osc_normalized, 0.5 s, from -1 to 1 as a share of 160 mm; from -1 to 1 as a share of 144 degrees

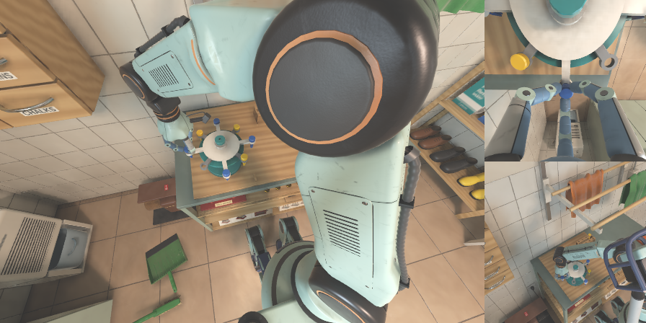R 404 298 146, 1 -1 -100, -86 51 -1, 17, tips 0 -15 146, 15 8 146, -16 9 146. Base. Camera 53 194 596, 48 -12 -87, -25 -97 0

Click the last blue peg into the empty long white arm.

[0.004, -0.002, -0.114, 0.000, 0.000, 0.000, 0.97, 0.000, 0.000, 0.000, 0.000, 0.000, 0.000, 0.000, 0.000, 0.000, 0.000, 0.000, 0.000]
